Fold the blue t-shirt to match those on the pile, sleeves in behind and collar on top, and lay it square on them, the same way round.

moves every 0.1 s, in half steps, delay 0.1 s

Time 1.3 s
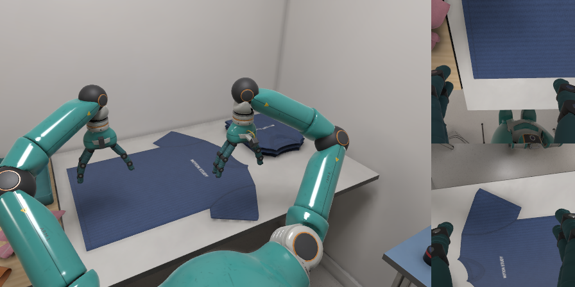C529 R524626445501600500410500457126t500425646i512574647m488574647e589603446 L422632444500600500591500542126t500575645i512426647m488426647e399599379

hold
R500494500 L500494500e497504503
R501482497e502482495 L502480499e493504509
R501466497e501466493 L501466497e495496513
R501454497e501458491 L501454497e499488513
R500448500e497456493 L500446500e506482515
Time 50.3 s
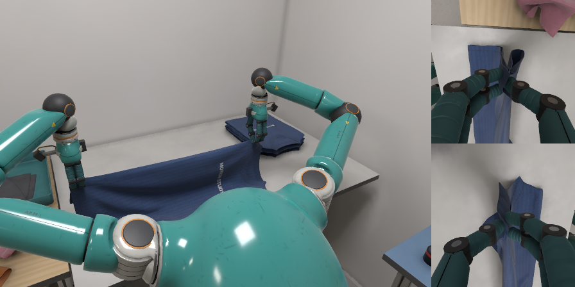C529 R542635507498600503549504413000t500494646i512510646m488512647e609597479 L406634430498600502451498587000t500508645i512493646m488494646e387597361

R487528522 L487528522
R488526524499500498500 L486528523499500498500
R486526523 L486526523
R486526523 L487526522
R487526522500500500500 L487526522498500501500
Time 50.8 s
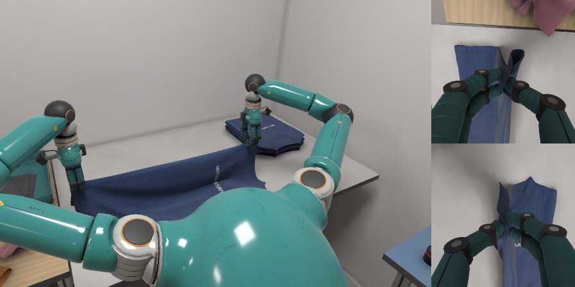C529 R538642513499600502548502413000t500494646i512510646m488512647e606599482 L402640436500600501451499587000t500508645i512493646m488494646e387598364

R488526524 L487528522
R487528522e484502509 L487528521
R487528522497500499500 L487526522
R487524522 L486526523
R487522522 L487524522499500498500
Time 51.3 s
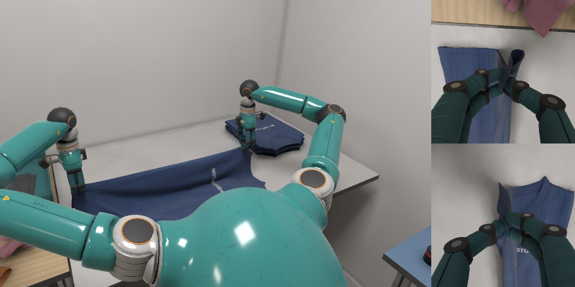C529 R535649519500600500549501413000t500494646i512510646m488512647e601601485 L399648442499600500451500587000t500508645i512493646m488494646e387600369

R493514514 L492514512
L497504503
hold
hold
hold
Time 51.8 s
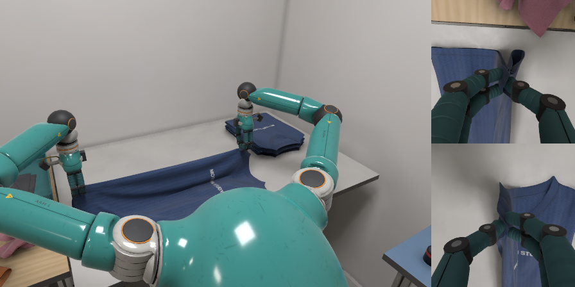C529 R534652522500600501548501413000t500494646i512510646m488512647e599603486 L398651445500600500451500587000t500508645i512493646m488494646e386601372

hold
hold
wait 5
R494510511 L494508511
R487518522 L487518522
R483522528 L485524526
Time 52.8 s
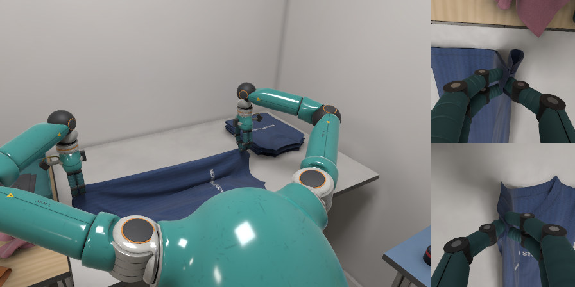C529 R533653523499600501548501413000t500494646i512510646m488512647e598603486 L397652446500600500451500587000t500508645i512493646m488494646e386601373

R483520528 L483522526
R485518528 L483518528
R484518530 L483516528
R484518530 L483516528e505500524
R483516528 L482516531
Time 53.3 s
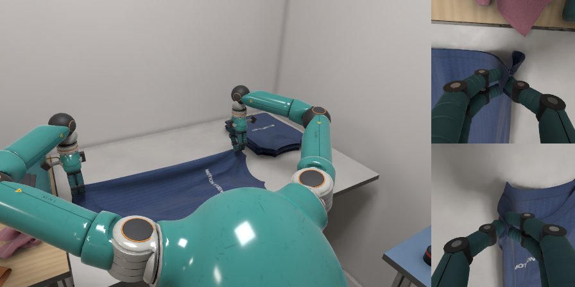C529 R528659532499600500548501413000t500494646i512510646m488512647e590607490 L392658455500600499451501587000t500508645i512493646m488494646e387603381

R483514528 L482514531
R482512531 L482514529
R482514531 L483516528
R483516528 L483516528501500502500
R485518528 L485518526
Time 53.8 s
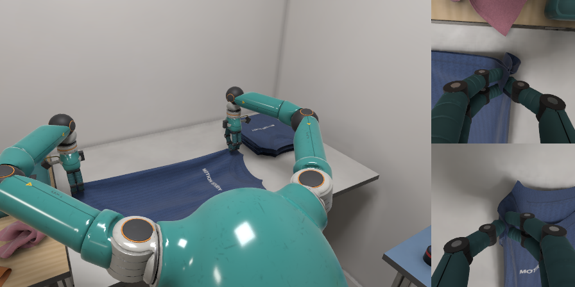C529 R524663540499600500548501413000t500494646i512510646m488512647e582609492 L388661462500600499451501587000t500508645i512493646m488494646e389605388

R486520525503500501500 L486520525503500501500
R486522525504500500500 L486524525503500503500
R486524525504500500500 L484524524503500503500
R486526523503500503500 L486526523503500501500
R488526524 L486526525503500501500
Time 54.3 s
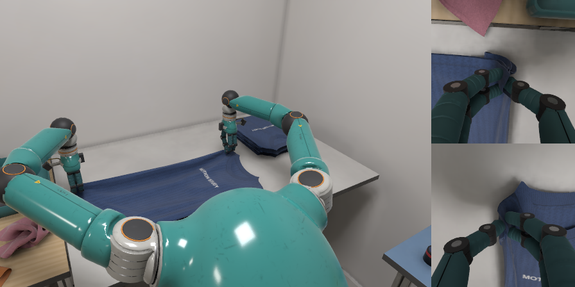C529 R519669547498600503548503413000t500494646i512510646m488512647e574613494 L383668470499600502451498587000t500508645i512493646m488494646e391609395

R486524525503500501500 L486524525503500503500
R486522525505500502500 L486522523505500502500
R486522525505500502500 L486524523505500502500
R487520522505500502500 L487522522506498504500
R493514514 L493512516503500503500
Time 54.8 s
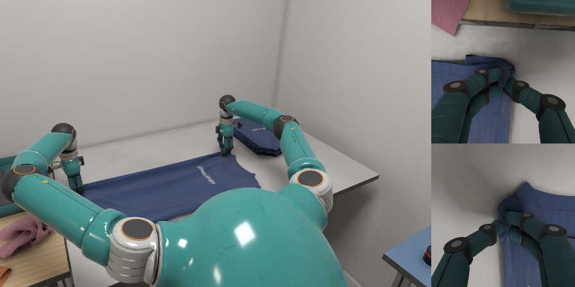C529 R516676554496600506548507413000t500494646i512510646m488512647e567617494 L379675477497600505451494587000t500508645i512493646m488494646e392613400

hold
L498500501
hold
hold
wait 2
R507484486 L507484486499500498500
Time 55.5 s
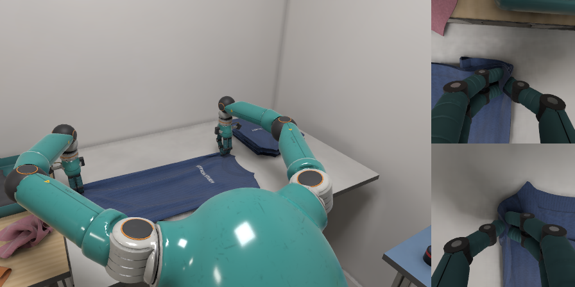C529 R515676555496600507548508413000t500494646i512510646m488512647e566618494 L379675478496600506451493587000t500508645i512493646m488494646e392613401

R515468472497500499500 L517468472497500499500
R519460466e540470497 L521460466497500499500
R519460466e538472498 L519462466
R518462469e536476494 L517462467
R518464469e536478494 L518462469
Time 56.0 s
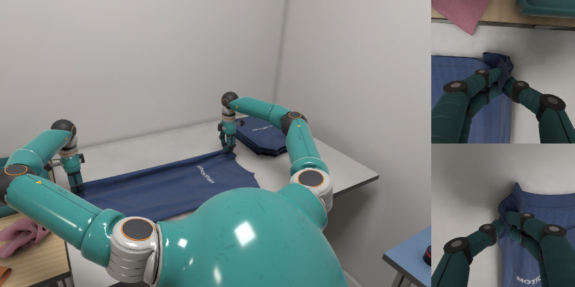C529 R520667547497600506548507413000t500494646i512510646m488512647e577611493 L383666470497600505451494587000t500508645i512493646m488494646e390608392

R519464466e536478492 L520462468
R520462468 L520460468
R520464468 L519464466
R517460467 L518460469
R519462466 L517464467
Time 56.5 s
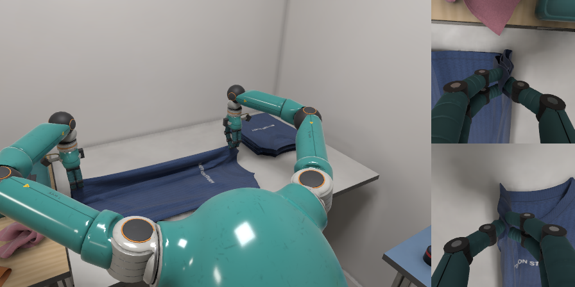C529 R525657538497600506548507413000t500494646i512510646m488512647e587605491 L388656461497600505451494587000t500508645i512493646m488494646e388603383

R520464468 L517462467e499478472
R520464468 L520462468
R519462466 L520462468500500500500
R519462466501500502500 L517464467
R517462467 L519462466503500501500
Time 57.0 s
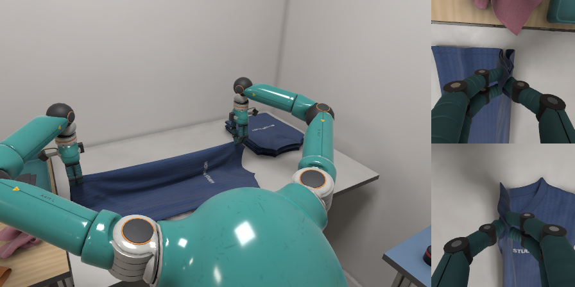C529 R530647529497600506548507413000t500494646i512510646m488512647e595601487 L394646452497600505451494587000t500508645i512493646m488494646e387599375

R519462466503500501500 L520462468
R520464468503500501500 L519462466503500501500
R520464468503500501500 L520464468503500501500
R519462466503500501500 L518462469503500501500
R519464466503500501500 L517464467503500501500
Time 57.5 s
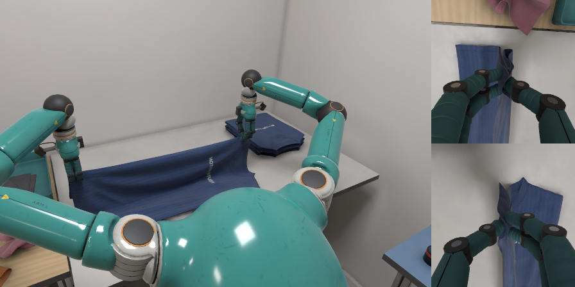C529 R535637520495599509548510413000t500494646i512510646m488512647e603598482 L399635443495600508451491587000t500508645i512493646m488494646e387597367

R519464466503500501500 L519462466
R519464466503500501500 L521464466501500502500
R521464466503500503500 L521464466503500503500
R521462466503500503500 L519462466503500503500
R521460466503500503500 L519458466505500502500
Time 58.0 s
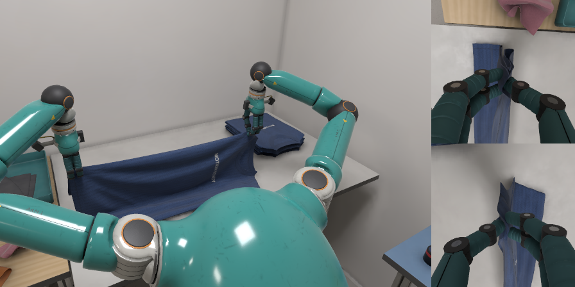C529 R540627510493599513548514413000t500494646i512510646m488512647e610595478 L404625434493599511451487586000t500508645i512493646m488494646e388595361

R519458466503500503500 L519458466505500502500
R520458464505500502500 L519458466505500502500
R520462464506500504500 L521462466505500502500
R522468463506500504500 L522466463506500504500
R522474463505500502500 L523474461
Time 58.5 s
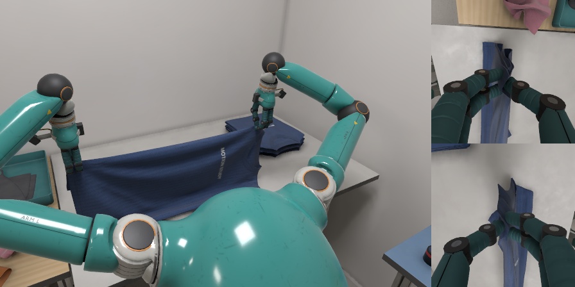C529 R546616501490598518547520414000t500494646i512510646m488512647e616593473 L409614424490598517452481585000t500508645i512493646m488494646e389594355

R523482461505500502500 L521484461503500503500
R524490458 L522490459503500503500
R525496455503500503500 L527494455503500503500
R526498453 L526496453504500500500
R526500453503500501500 L526500453503500501500
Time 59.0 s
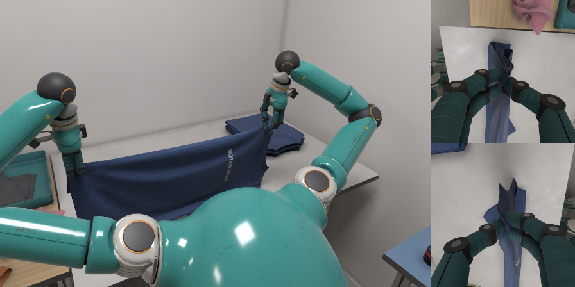C529 R551612490488597522547525415000t500494646i512510646m488512647e622594468 L415611414487597521452476585000t500508645i512493646m488494646e389595349

R524506458 L525506455500500500500
R523514461 L523514461
R522526463497500499500 L522526463497500499500
R519534466 L519534466
R511524480497498499500 L511524480
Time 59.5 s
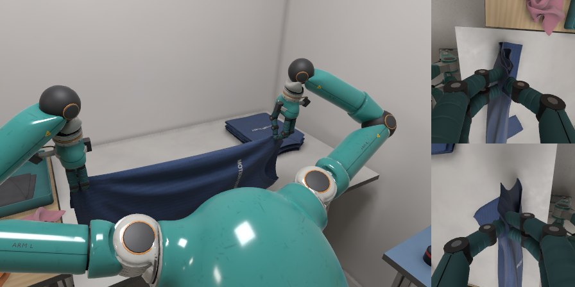C529 R558616478488597523546526415000t500494646i512510646m488512647e629596461 L422614402487597522452475584000t500508645i512493646m488494646e390598341

L504508494499500498500
hold
hold
hold
hold
